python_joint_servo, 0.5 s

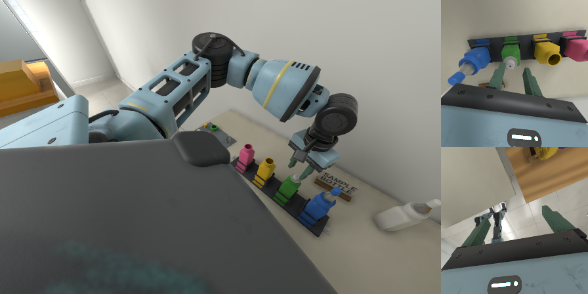R joints 122 80 -86 129 -80 100 -130, 353 -363 251, 0 -1 -100, 0 -100 1, 110. L joints 126 37 -108 105 98 -78 60, 482 168 173, 0 1 -100, 10 99 1, 38. Torso joints 447. Base. Head 58 47. Camera 133 68 561, 36 59 -73, 85 -52 0
right.servo_j([2.132, 1.397, -1.497, 2.256, -1.392, 1.747, -2.267])
right.gripper.move(0.110)
left.servo_j([2.191, 0.638, -1.887, 1.826, 1.711, -1.367, 1.040])
left.gripper.move(0.038)
torso.move(0.447)
base.move(0.000, 0.000, 0.000)
head.move(1.019, 0.812)

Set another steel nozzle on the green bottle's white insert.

right.servo_j([2.134, 1.397, -1.494, 2.256, -1.390, 1.749, -2.266])
left.servo_j([2.238, 0.913, -1.935, 1.874, 1.699, -1.403, 0.931])
torso.move(0.446)
